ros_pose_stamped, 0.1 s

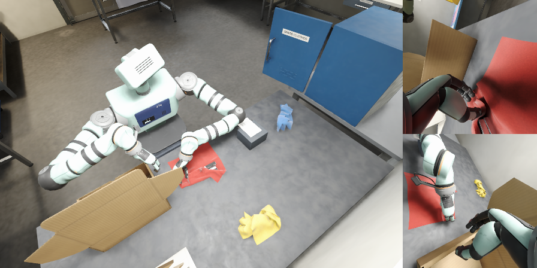R 390 -139 182, -15 -8 -99, 87 47 -17, 40, tips 12 13 105, 18 65 106, 3 65 105. L 443 -40 19, 41 -1 -91, 1 100 0, 23, tips 12 -22 105, 18 -58 105, 4 -57 106. Base. Camera 884 -138 925, -54 28 -79, 54 84 -7
right_pose: {position: {x: 0.3900, y: -0.1387, z: 0.1823}, orientation: {x: -0.512, y: -0.855, z: 0.073, w: 0.044}}
right_gripper: {position: 0.0398}
right_thumb: {thumb_x: 0.0120, thumb_y: 0.0129, thumb_z: 0.1045}
right_index: {index_x: 0.0179, index_y: 0.0653, index_z: 0.1056}
right_middle: {middle_x: 0.0033, middle_y: 0.0653, middle_z: 0.1054}
left_pose: {position: {x: 0.4431, y: -0.0403, z: 0.0188}, orientation: {x: 0.007, y: 0.978, z: -0.002, w: 0.208}}
left_gripper: {position: 0.0232}
left_thumb: {thumb_x: 0.0122, thumb_y: -0.0217, thumb_z: 0.1046}
left_index: {index_x: 0.0176, index_y: -0.0577, index_z: 0.1054}
left_middle: {middle_x: 0.0035, middle_y: -0.0572, middle_z: 0.1056}
base: {forward: 0.0000, left: 0.0000, turn_left: 0.000}

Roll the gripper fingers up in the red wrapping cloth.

right_gripper: {position: 0.0399}
right_thumb: {thumb_x: 0.0122, thumb_y: 0.0133, thumb_z: 0.1045}
right_index: {index_x: 0.0179, index_y: 0.0655, index_z: 0.1056}
right_middle: {middle_x: 0.0033, middle_y: 0.0651, middle_z: 0.1054}
left_pose: {position: {x: 0.4414, y: -0.0402, z: 0.0231}, orientation: {x: 0.007, y: 0.978, z: -0.002, w: 0.208}}
left_gripper: {position: 0.0235}
left_thumb: {thumb_x: 0.0124, thumb_y: -0.0213, thumb_z: 0.1046}
left_index: {index_x: 0.0176, index_y: -0.0578, index_z: 0.1054}
left_middle: {middle_x: 0.0036, middle_y: -0.0573, middle_z: 0.1055}
base: {forward: 0.0000, left: -0.0002, turn_left: 0.000}
